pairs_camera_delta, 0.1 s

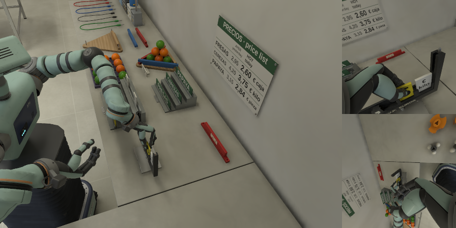R -199 86 635, 49 -69 54, 9 65 75, 24, tips 13 21 104, 18 57 105, 4 58 105. L -88 130 1012, 10 94 33, -89 23 -40, 3, tips 12 -28 105, 17 -42 105, 3 -46 105. Base. Camera 922, 5 -71 -70

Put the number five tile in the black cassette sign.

R: position x=-20 y=+2 z=+42 rotation rx=-3.9 ry=+0.7 rz=-8.1 thumb thumb_x=+0 thumb_y=+1 thumb_z=+0 index index_x=+0 index_y=+0 index_z=+0 middle middle_x=+0 middle_y=-1 middle_z=-1 | L: position x=+1 y=-1 z=-2 grip=+3 thumb thumb_x=+1 thumb_y=+1 thumb_z=+0 index index_x=+0 index_y=-3 index_z=+1 middle middle_x=+0 middle_y=-3 middle_z=+0 | base forward=+0 left=+0 turn_left=+0.0
